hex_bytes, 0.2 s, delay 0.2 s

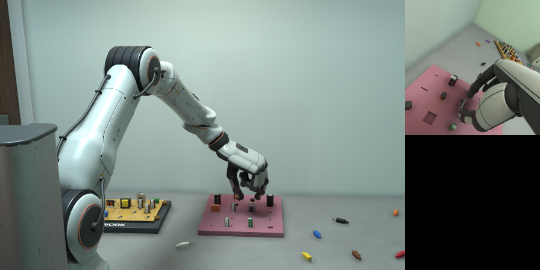R 130 519 1403, 5 99 13, 99 -3 -13, 14, tips 30 40 177, 29 92 178, 8 57 91, -14 53 83, -30 54 77. Base. Camera 593, -1 23 97, 100 3 0

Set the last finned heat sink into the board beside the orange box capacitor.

82A837880800800800E69800800800800800800800800800800800800800800800800800800
